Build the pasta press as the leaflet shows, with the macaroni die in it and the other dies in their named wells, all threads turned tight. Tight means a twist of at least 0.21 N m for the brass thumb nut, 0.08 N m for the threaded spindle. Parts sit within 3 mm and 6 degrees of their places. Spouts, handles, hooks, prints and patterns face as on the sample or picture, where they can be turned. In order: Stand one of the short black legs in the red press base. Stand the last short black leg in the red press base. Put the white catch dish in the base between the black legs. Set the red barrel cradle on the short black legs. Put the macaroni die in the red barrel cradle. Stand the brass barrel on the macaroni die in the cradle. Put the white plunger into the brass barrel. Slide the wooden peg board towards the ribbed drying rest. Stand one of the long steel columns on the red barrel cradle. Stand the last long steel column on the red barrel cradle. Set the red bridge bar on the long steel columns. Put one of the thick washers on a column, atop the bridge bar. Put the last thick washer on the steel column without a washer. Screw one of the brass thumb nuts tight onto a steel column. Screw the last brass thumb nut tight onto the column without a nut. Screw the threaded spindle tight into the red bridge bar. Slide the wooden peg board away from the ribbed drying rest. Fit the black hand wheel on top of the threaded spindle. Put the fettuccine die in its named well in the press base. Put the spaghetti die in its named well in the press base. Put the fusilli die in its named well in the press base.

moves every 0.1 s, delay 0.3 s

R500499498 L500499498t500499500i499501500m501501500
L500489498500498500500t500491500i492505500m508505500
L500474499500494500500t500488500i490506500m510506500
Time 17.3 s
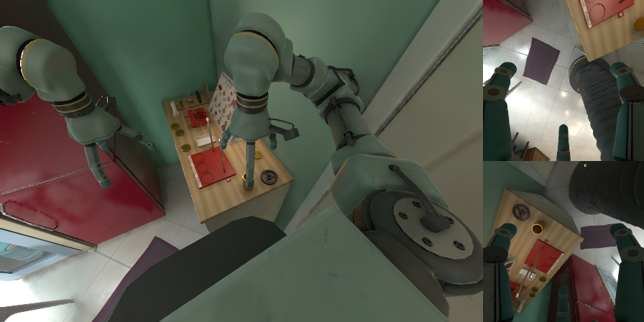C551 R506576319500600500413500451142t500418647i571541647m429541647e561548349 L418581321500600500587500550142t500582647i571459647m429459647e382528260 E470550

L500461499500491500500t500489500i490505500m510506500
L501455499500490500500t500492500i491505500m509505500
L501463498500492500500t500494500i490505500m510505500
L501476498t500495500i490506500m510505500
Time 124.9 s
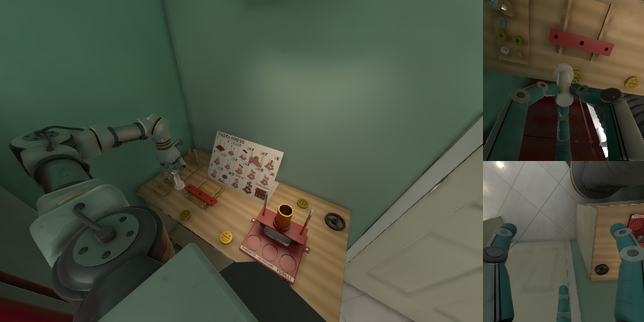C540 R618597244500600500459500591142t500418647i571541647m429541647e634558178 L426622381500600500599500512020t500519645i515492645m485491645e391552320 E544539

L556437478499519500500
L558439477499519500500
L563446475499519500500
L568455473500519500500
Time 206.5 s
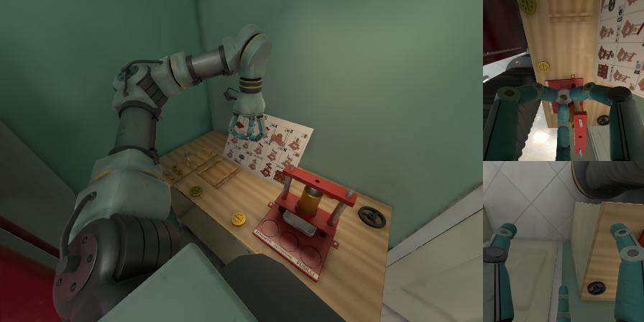C540 R618597244500600500459500591142t500418647i571541647m429541647e634557178 L509566359499600501527500596019t500518632i515491632m485491632e443525351 E544539

L577509451499526499500
L576509451499526499500
L576509451500526499500
L575509452500527499500
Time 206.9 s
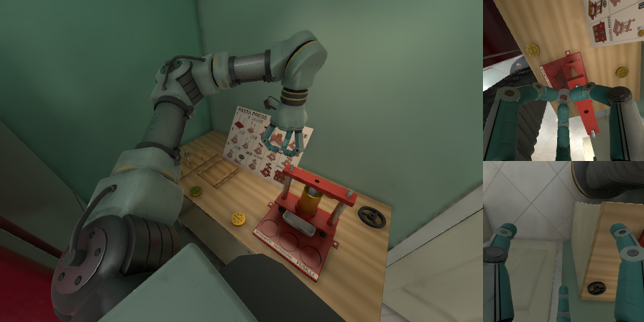C540 R618597244500600500459500591142t500418647i571541647m429541647e633557178 L534568343499600500552500586019t500518632i515491632m485491632e467523353 E544539

L573509453500527499500
L558515462500521499500
L538523474500513499500
L519521487
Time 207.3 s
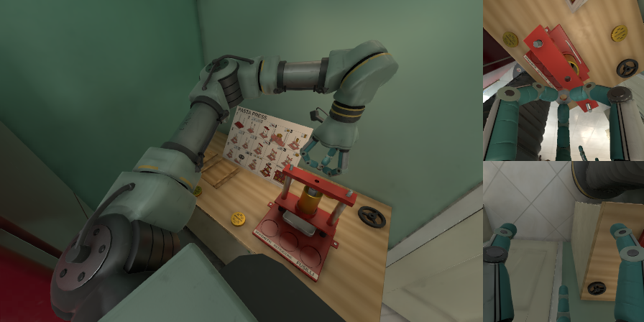C540 R618597244500600500459500591142t500418647i571541647m429541647e633557178 L559571328499600500574501567019t500518632i515491632m485491632e492522348 E544539

L506514495
hold
hold
hold
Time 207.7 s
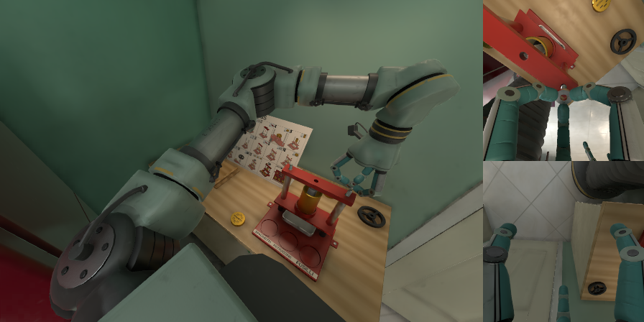C540 R617597244500600500459500591142t500418647i571541647m429541647e633557179 L574577319499600500585501552019t500518632i515491632m485491632e508524342 E544539

hold
hold
hold
L498499501
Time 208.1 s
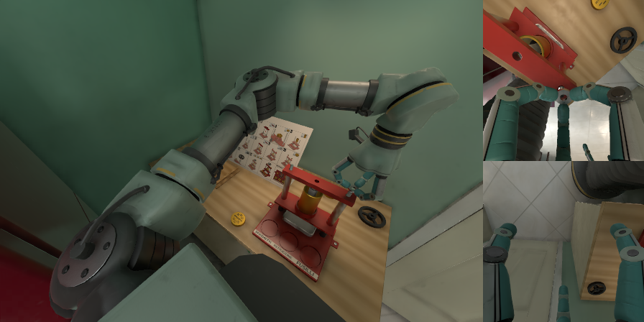C540 R618597244500600500459500591142t500418647i571541647m429541647e633557178 L575579318500600500585500552019t500518632i515491632m485491632e509525342 E544539

L497499502
L496499502
hold
hold
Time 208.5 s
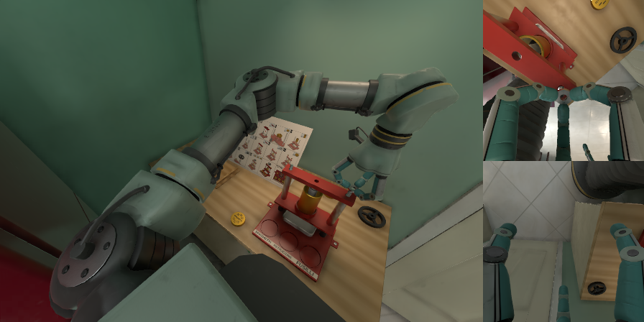C540 R618597244500600500459500591142t500418647i571541647m429541647e633557178 L575579318500600500585500552019t500518632i515491632m485491632e509526342 E544539

L498499500
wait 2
L498497498
L497495496
hold
L497496497
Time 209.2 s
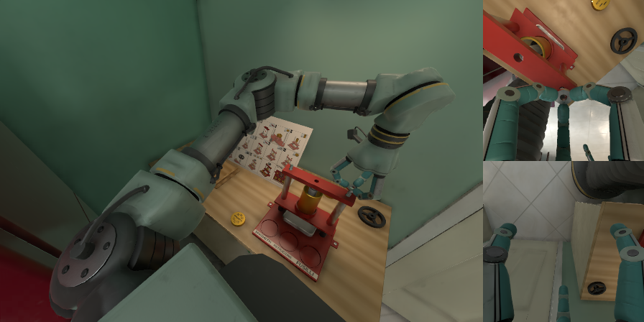C540 R618597244500600500459500591142t500418647i571541647m429541647e633557178 L574579319500600500585500552019t500518632i515491632m485491632e508526342 E544539

hold
L498498499499500500500
hold
hold
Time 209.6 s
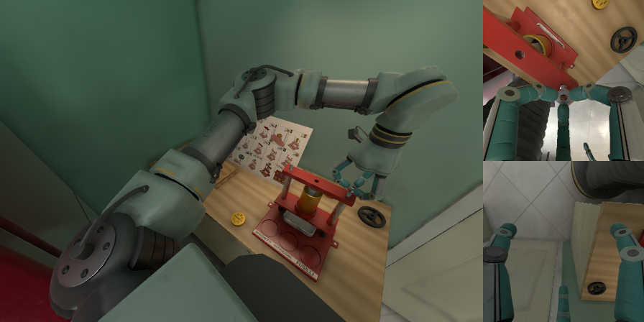C540 R618597244500600500459500591142t500418647i571541647m429541647e633557178 L574578318500600500585500552019t500518632i515491632m485491632e508525342 E544539

hold
L498500500
L498502500m505504497
L499504500
L499505500
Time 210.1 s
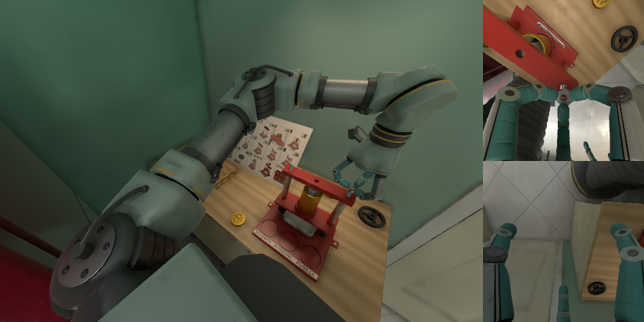C540 R618597244500600500459500591142t500418647i571541647m429541647e633557178 L574578318499600500585501552019t500518632i515491632m485491632e508525342 E544539

L499505500
L498506500
L498506500
L498506500
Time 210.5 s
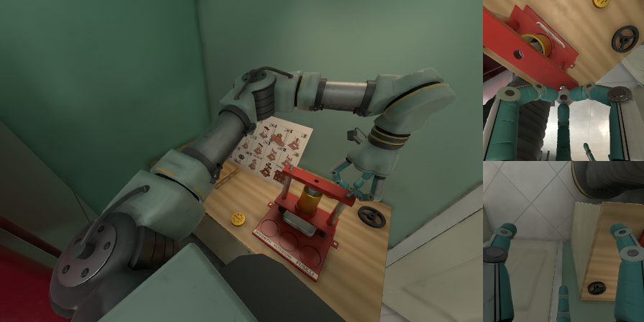C540 R618597244500600500459500591142t500418647i571541647m429541647e633557178 L574580318499600500585501552019t500518632i515491632m485491632e508526342 E544539

L499505500
L499505500
L498505500
L498505499
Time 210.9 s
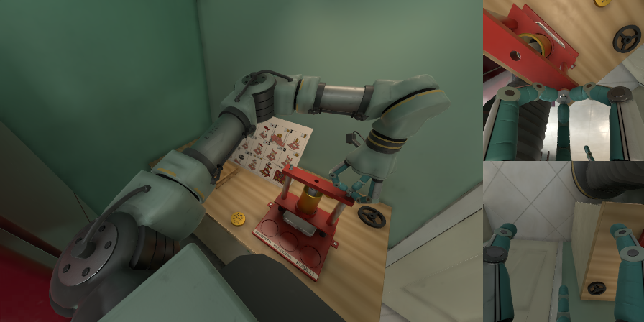C540 R618597244500600500459500591142t500418647i571541647m429541647e633557178 L574582318499600500585501552019t500518632i515491632m485491632e508527343 E544539

L498505500
L498505500
hold
hold
